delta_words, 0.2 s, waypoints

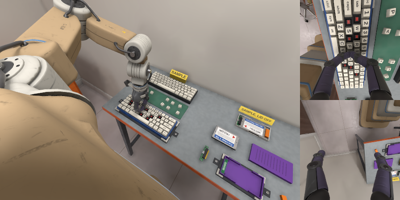R 516 350 -184, 0 100 0, -67 0 74, 126, tips 0 -74 146, 0 74 147. L -40 521 382, 0 100 1, 58 0 81, 0, tips 0 6 145, 0 -4 144. Base. Head 48 50. Camera 570, 0 77 64, 100 0 0

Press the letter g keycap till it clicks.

R away 1 tipaway 0 L up 3 tipaway 0 open 1t500486492i500521488 B500500500 E499500
